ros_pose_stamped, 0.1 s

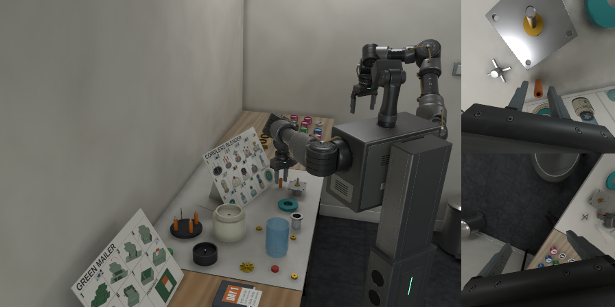R 517 -326 382, 0 0 -100, 0 100 0, 110. L 614 54 40, 0 0 -100, -4 100 0, 40. Base. Camera -1043 1169 1092, 81 -41 -42, -45 -89 0
right_pose: {position: {x: 0.5174, y: -0.3265, z: 0.3817}, orientation: {x: 0.000, y: -1.000, z: 0.000, w: 0.000}}
right_gripper: {position: 0.1100}
left_pose: {position: {x: 0.6142, y: 0.0539, z: 0.0399}, orientation: {x: 0.019, y: -1.000, z: 0.000, w: 0.001}}
left_gripper: {position: 0.0397}
base: {forward: 0.0000, left: 0.0000, turn_left: 0.000}

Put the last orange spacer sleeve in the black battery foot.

right_pose: {position: {x: 0.5174, y: -0.3264, z: 0.3817}, orientation: {x: 0.000, y: -1.000, z: 0.000, w: 0.000}}
left_pose: {position: {x: 0.6140, y: 0.0541, z: 0.0399}, orientation: {x: 0.019, y: -1.000, z: 0.000, w: 0.001}}
left_gripper: {position: 0.0020}
base: {forward: 0.0001, left: 0.0000, turn_left: 0.000}
